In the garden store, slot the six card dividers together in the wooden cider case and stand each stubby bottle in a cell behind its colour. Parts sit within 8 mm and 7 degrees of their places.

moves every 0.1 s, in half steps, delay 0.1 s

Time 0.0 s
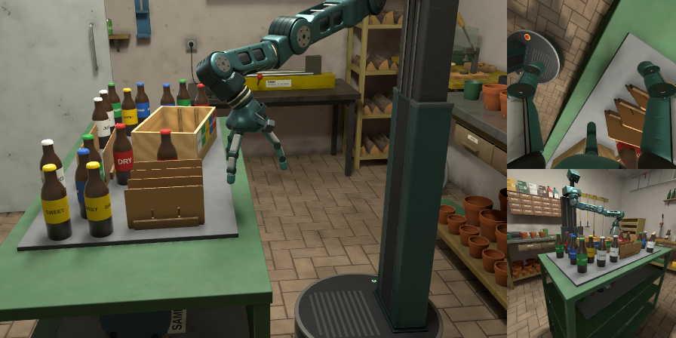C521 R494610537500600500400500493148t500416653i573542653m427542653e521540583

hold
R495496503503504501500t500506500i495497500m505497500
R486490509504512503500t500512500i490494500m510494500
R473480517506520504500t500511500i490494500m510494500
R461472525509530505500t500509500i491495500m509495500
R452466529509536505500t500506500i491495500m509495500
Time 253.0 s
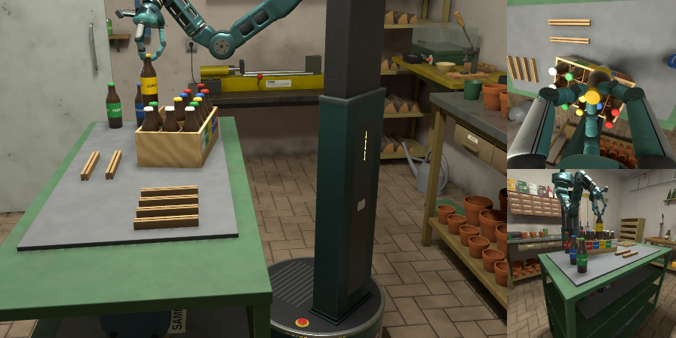C521 R415563659491596473527529592019t500484651i516510652m483510652e471559691

R543512445497466499500m534482474
R530524464497476499500m534482474
R517528483500488500500m534482474
R506518495m534482474
Rm534482474
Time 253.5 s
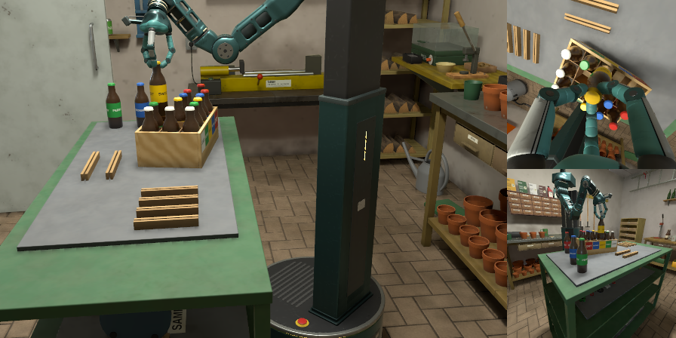C521 R422568651497596471510529595019t500485651i516510652m483510652e474563687

Ri465481473m534482474
Ri465481473m534482474
Ri465481473m534482474
R502504499502500499500i465481473m534483474
R502514499504500500500t500524486i467482475m533483476
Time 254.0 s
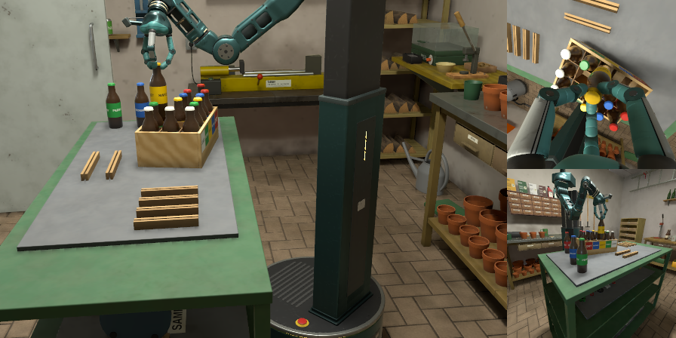C521 R421569651497596472510529595019t500485651i516510652m483510652e474563687

R503520501t500523487i468483477m531484478
R503524501t500521488i470483479m530485480
R503536501i471484479m529486480
R502550499t500520489i471485481m529486481
R500564500i472485481m528487482
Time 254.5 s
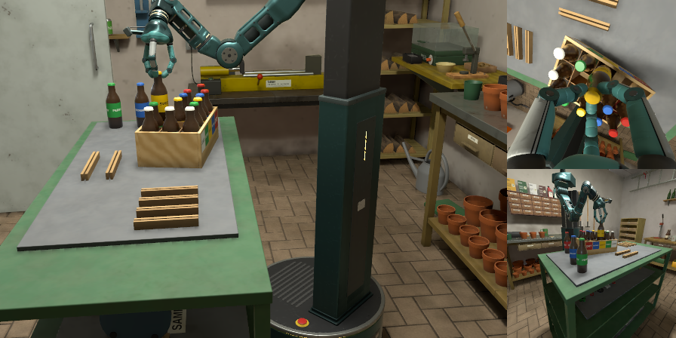C521 R422578650497596473510527596020t500484651i517510652m483510652e478567687

R501572502t500519489i472485481m528487482
R501568502i472485482m528487483
R501558502t500519490i473485482m527488483
R502540499i473486482m527488483
R503524501i473486482m527488483
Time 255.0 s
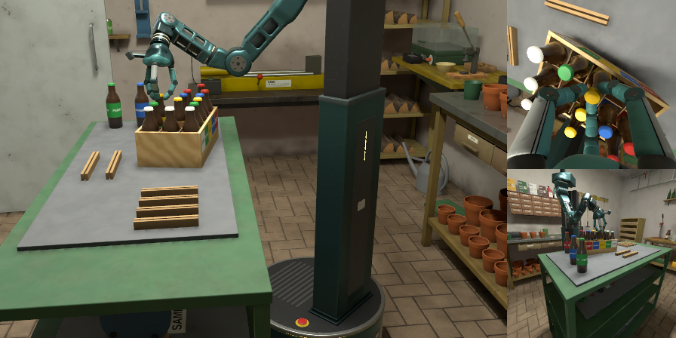C521 R422595651497596473510527596020t500484652i517510652m483510652e484574687

R500510500i473486482m527488483
Ri473486483m527488483
R503500501t500518490i473486483m527488483
Ri473486483m527488483
R501502502t500514493i479489488m521491488
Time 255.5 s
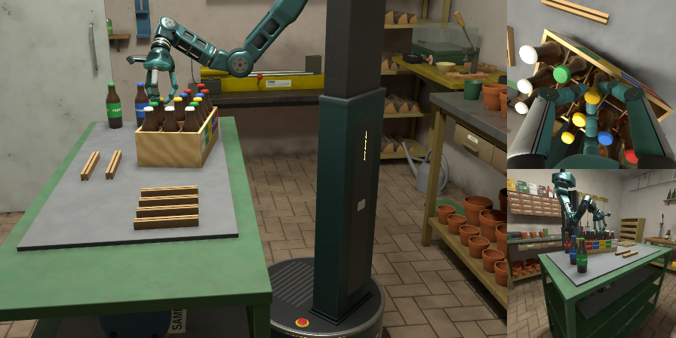C521 R422596650496596473510527596020t500484652i517510652m483510652e485574688

Rt500505498i492496497m508497497
R500500500t500499500i501500500m499500500
Rt500499500
Rt500499500i501501500m499501500
Rt500498500i501501500m498501500
Rt500493500i505503500m495503500
Rt500492500i506503500m495503500
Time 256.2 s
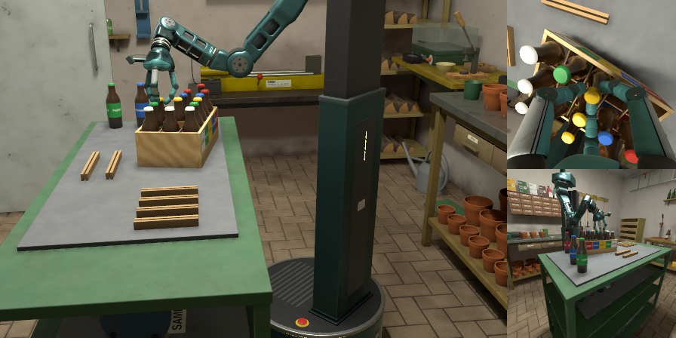C521 R422596650497596473510527596026t500480652i519511652m480511652e485574687

Rt500493500i503502500m497502500
R500496500t500497500
R500486500
R501470502t500501500
R497452508500504500500
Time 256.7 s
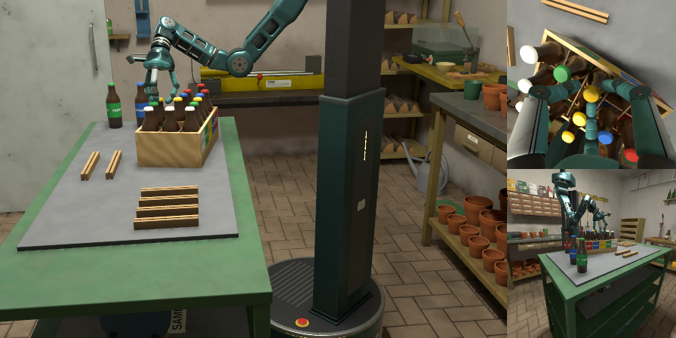C521 R422594651497596473510527596037t500473652i523513652m477513652e484573687

R493438519500508500500
R482446542500518500500
R473462566500526500500
R467482581497532499500
R464498588497536499500
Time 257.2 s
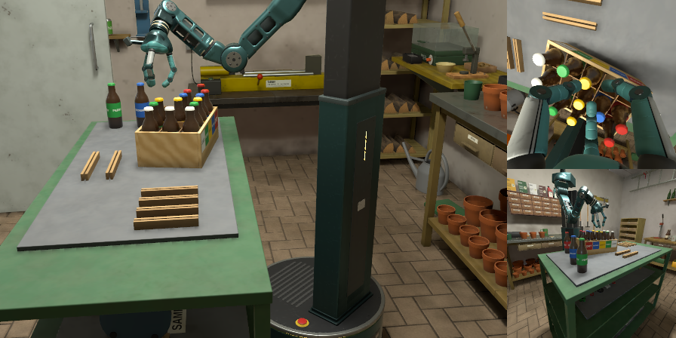C521 R417582661493596474524527593037t500473652i523513652m477513652e480569693

R462508588500536500500
R462510588501536502500
R463512590501536502500
R463514590500536500500
R462512593500536500500
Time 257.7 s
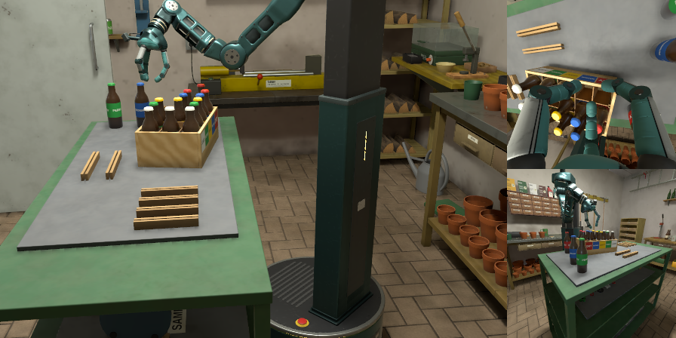C521 R407584685484596476553528580037t500473652i523513652m477513652e480569703

R461512596501536502500
R461514596501536502500
R460514594501534502500
R462512588501532502500
R467510580501528502500
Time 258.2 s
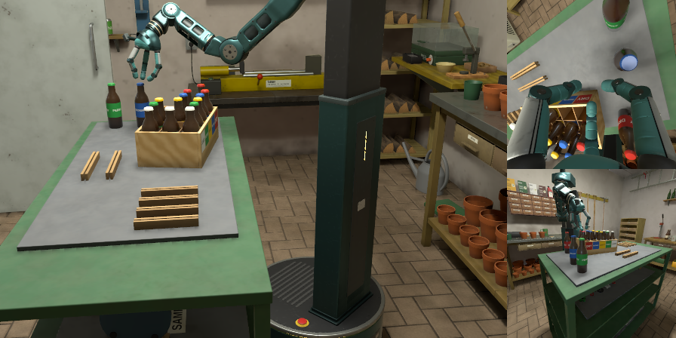C521 R396588710478596482576529559037t500473652i523513652m477513652e479565712

R476506558501522502500
R486504535501514502500
R492502517
R498500505500502500500
hold
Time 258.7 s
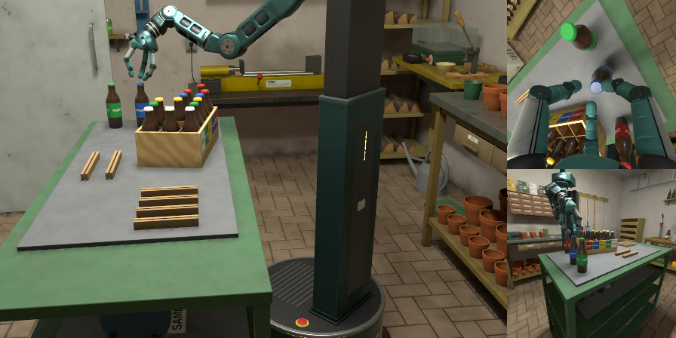C521 R391589721475596485583529547037t500473652i523513652m477513652e478563716

hold
R502516499
R502532499
R500540500
R500536500t500502500i498499500m502499500
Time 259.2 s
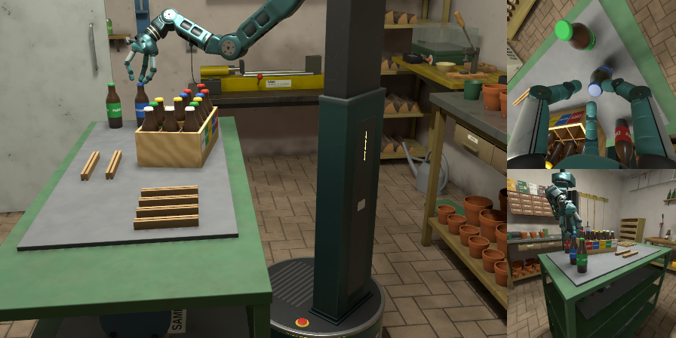C521 R391594721475596485583529547037t500473652i523513652m477513652e479564715

R500524500t500508500i493496500m507496500
Rt500504500i498499500m503498500
R500502500t500508497i489494495m510494495
R500500500t500517492i477487487m522487487
Rt500526485i467481476m532482477
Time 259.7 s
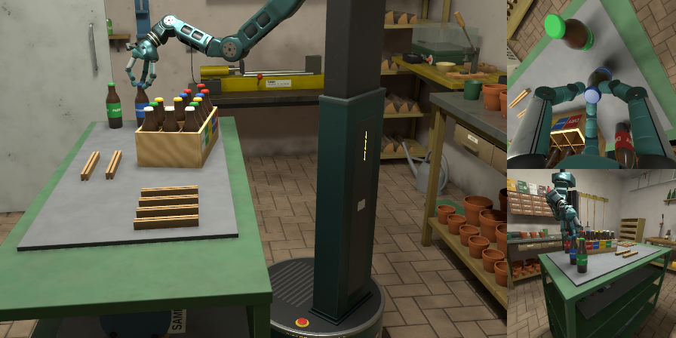C521 R391598721475596485583529547022t500482651i517510651m483510651e480565715

Rt500525485i467481475m533481476
hold
Rt500524486
R500494500
R500492500
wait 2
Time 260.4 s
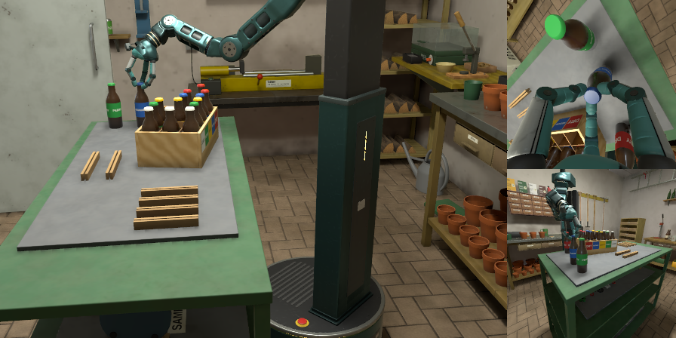C521 R391598721475596485583529547020t500483650i516509651m484509651e480565715

hold
R503482501
R502464499
R505436496
R508412489
R516400477
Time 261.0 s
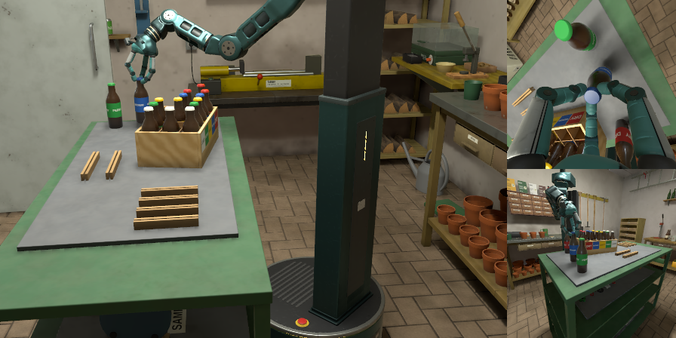C521 R391589720475596485583529547020t500483650i516509651m484509651e478563715

R522400461
R533414443
R539426429
R548450418
R552468412
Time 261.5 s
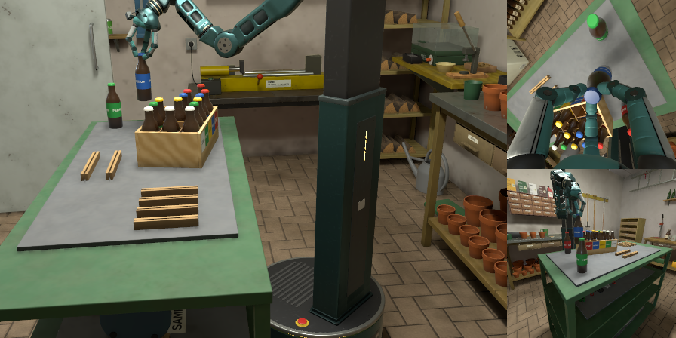C521 R399567707474596486583530547020t500483650i516509651m484509651e475562709

R555484406
R555494406500498500500
R555504406500496500500
R553508407499496498500
R551510410499496498500
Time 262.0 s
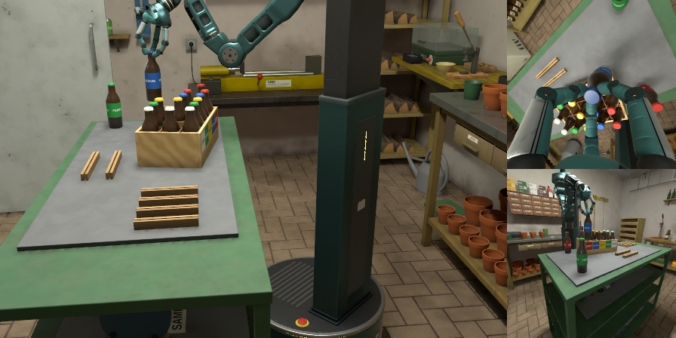C521 R413565682474595485582530548020t500483650i516509651m484509651e481570695

R546510419500494500500
R536508439
R522504463
R511500486499498498500
R505498497
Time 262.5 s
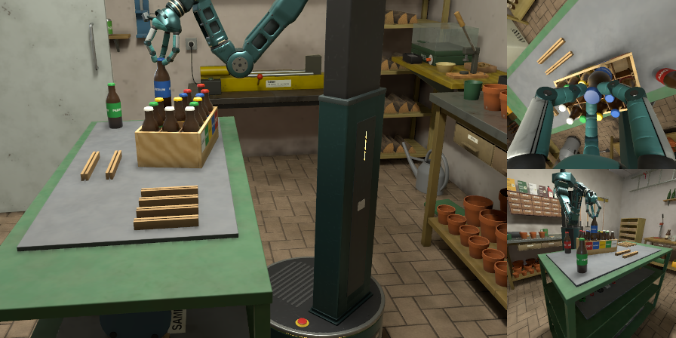C521 R423568666475596485581530551020t500483650i516509651m484509651e485574687

R501496502
hold
hold
hold
R502498499i467482476m532483476
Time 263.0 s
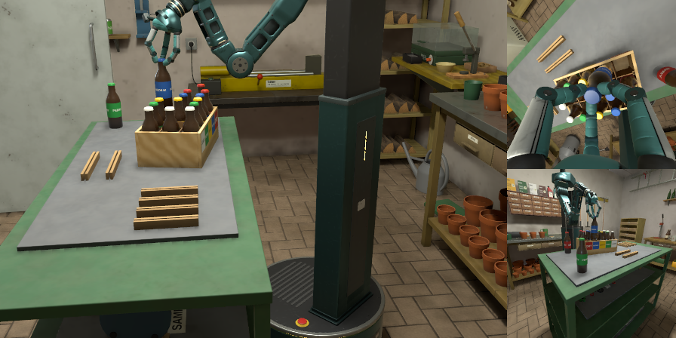C521 R423568666476596484581529551020t500483650i516509651m484509651e485574687

R503500501t500523487i467482476m532483476
Ri467482476m532483476
Ri467482476m533483476
Ri467482476m533483476
Rt500523486i467483475m533483476
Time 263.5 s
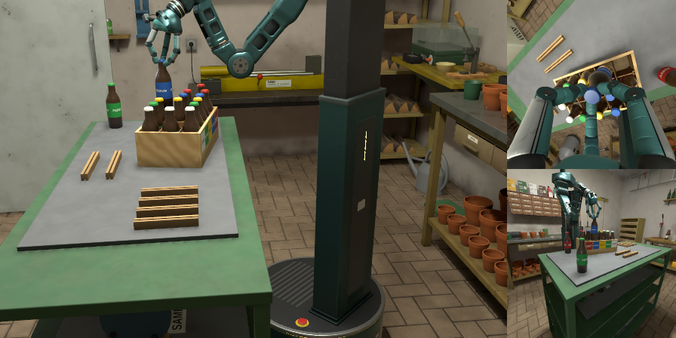C521 R423568666476596484581529551020t500483650i516509651m484509651e485574687

R502502499i467483475m533483476
R503510501501500502500i467483475m533483475
R503518501t500521488i469484478m530484478
R503520501t500520489i470485480m529485480
R502530499t500519490i471485481m528486482
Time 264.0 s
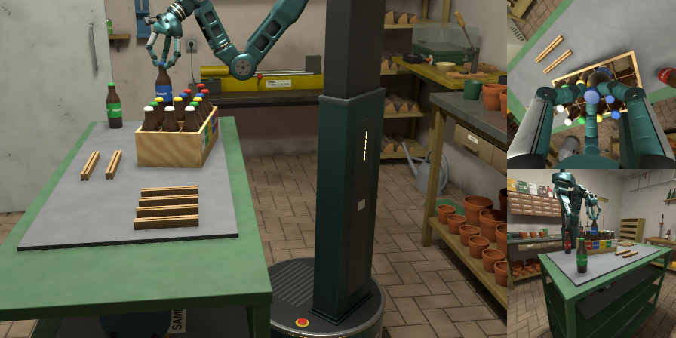C521 R423572666475596485581529551020t500483650i516509651m484509651e488577687

R500542500t500518490i472486481m527486482
R501558502t500518491i473486483m527487483
R503568501t500517491i473487483m526487483
R503570501i473487483m526487484
R502566499i474487483m525488484
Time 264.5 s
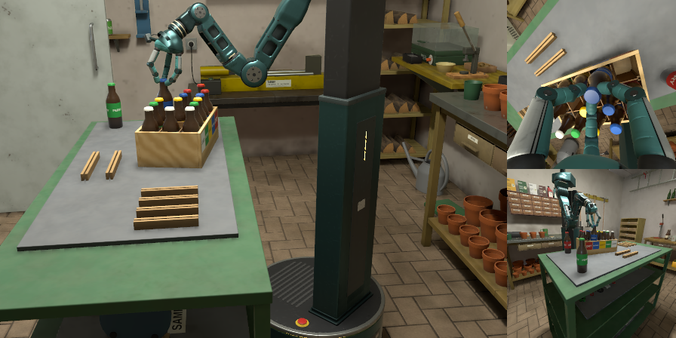C521 R423588666475596485581529552020t500483651i517510651m484509651e499584688

R500552500t500516492i474488484m525488485
R503534501i475488485m525488485
R503514501i475488484m525488485
R503504501i475488485m525488485
Ri475488485m524488485
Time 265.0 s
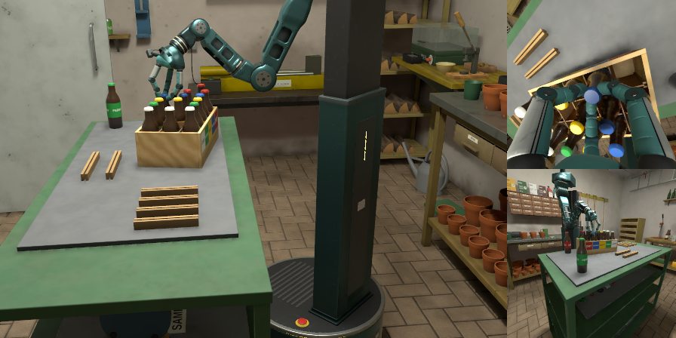C521 R423596666475595485580530551020t500483651i517510651m484509651e504586689

Rt500515492i475488485m524488485
Ri475488485m524489485
R500502500t500508497i487494494m513494494
R500500500t500501500i499500500m501500500
Rt500499500i501500500m499500500
Rt500499500i501501500m499501500
R500500500t500498499i501501499m499501499
Rt500498500i502501500m498501500
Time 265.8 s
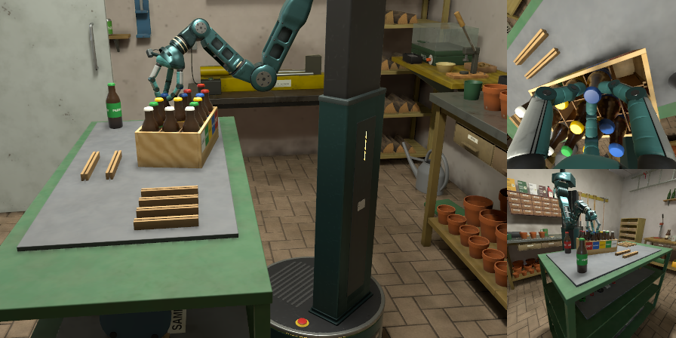C521 R423596666475596485580530551025t500480651i519511652m481511651e504586689

Rt500497500i503501500m498501500
Ri502501500
Rt500499499
hold
R500492500
R500480500t500501500
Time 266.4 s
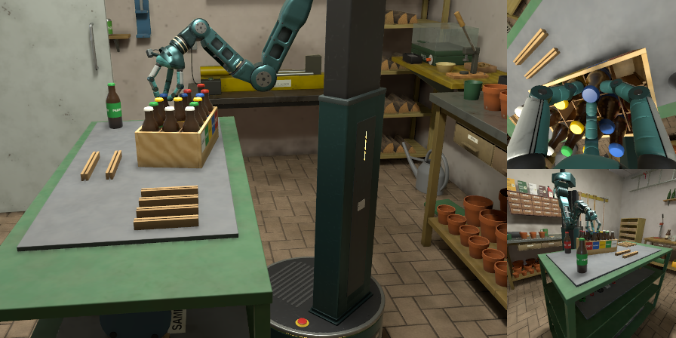C521 R423596666475596485580530551031t500477651i521512651m480512651e504586689

R497462504500502500500t500500501
R491442509500504500500t500498501i501501500m499501500
R476438524500508500500t500497501i502501501m498501501
R454452544500514500500t500497501m498501501
R436472561500520500500m498501501
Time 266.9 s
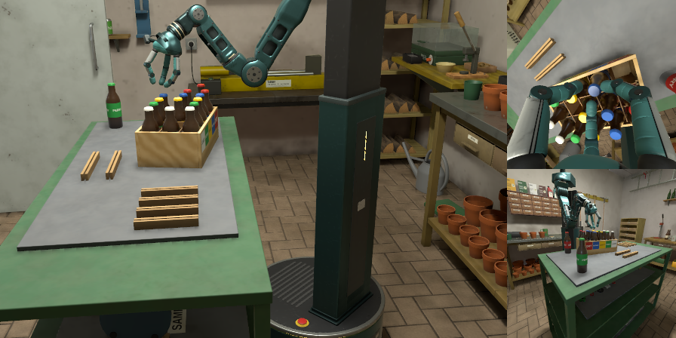C521 R418583671474595486583530547034t500475652i522513652m478513652e494580689

R427490570500524500500
R424502573500524500500
R424510573500524500500
R424512573500522500500
R424514573501520502500
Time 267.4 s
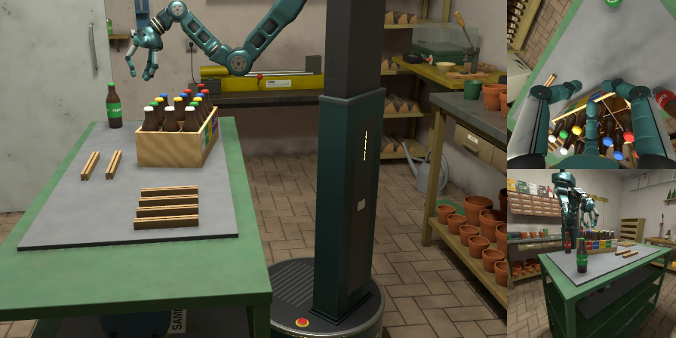C521 R398583690473596491592529528036t500474652i523513652m477513652e483572696

R424514573501520502500
R424514573501520502500
R423514571501520502500
R423514571501518502500
R425512570501516502500
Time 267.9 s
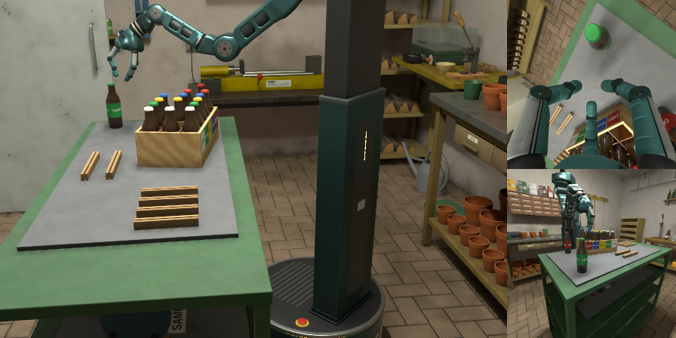C521 R377587709472596496595529512036t500474652i523513652m477513652e472559703

R429512566501516502500
R442510556501514502500
R461508538
R478504519502504504500
R492502506
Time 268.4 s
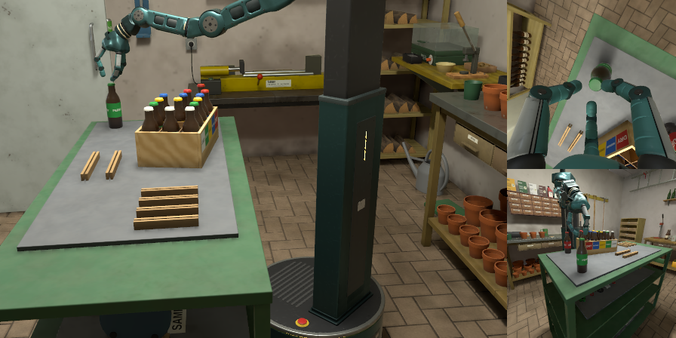C521 R364589721471596499596529503036t500474652i523513652m477513652e463542708

hold
R500500500500500500500
R500500500
hold
hold
R502516499
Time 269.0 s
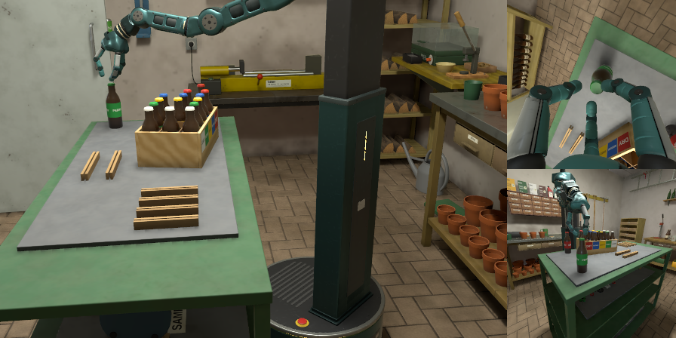C521 R364589722471596499596529502036t500474652i523513652m477513652e462542708

R502532499
R500540500
R500536500t500502500i498499500m502499500
R500522500t500508500i493496500m507496500
R500510500t500503500i496498499m504498499
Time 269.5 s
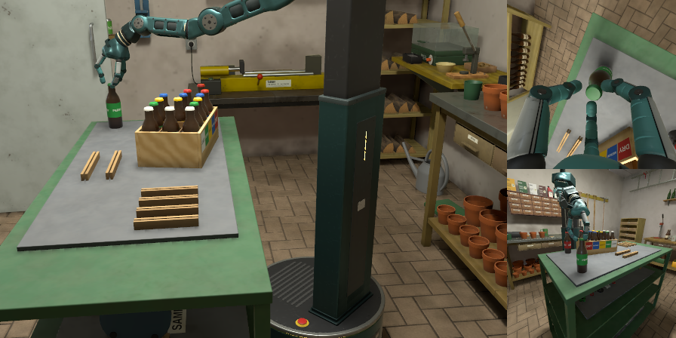C521 R364597721471596499596529502034t500475652i522513652m478513652e462541708

Rt500512495i485491492m516491492
Rt500503500i499500500m501500500
Rt500499501
Rt500509496i486492493m514492493
R500498500t500520489i472484482m527484482
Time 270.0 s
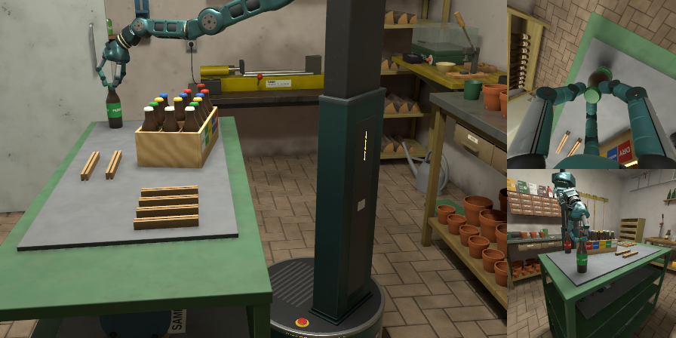C521 R364598721470596499596530502025t500480652i519511652m482511652e462541708

R500484500t500526484i467481474m533481474
R502462499i468481475
R507430492500496500500m532482476
R516404482500494500500t500523486
R527392468500488500500
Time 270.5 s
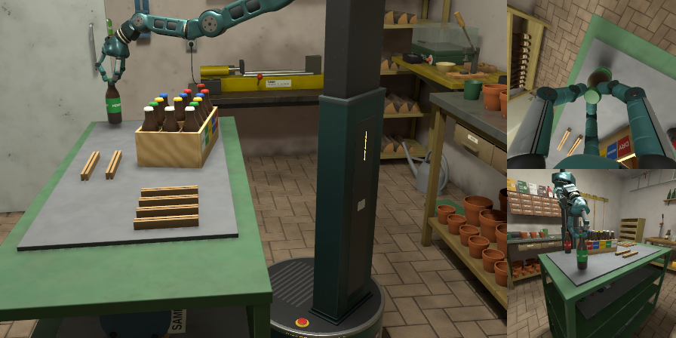C521 R365588720471596499596529504020t500483650i516509651m484509651e464544708

R540400453500484500500
R550410441500478500500
R556420432499474498500
R562432425499470498500
R566442419499468498500
